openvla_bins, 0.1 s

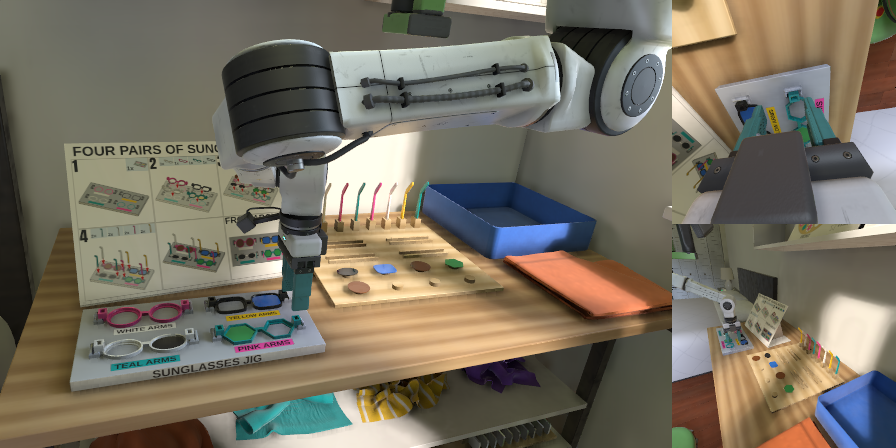R -71 121 841, -10 92 37, 34 38 -86, 56. Base. Camera 508, 9 -92 -37

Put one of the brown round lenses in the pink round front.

140 124 142 128 128 128 151 128 128 128
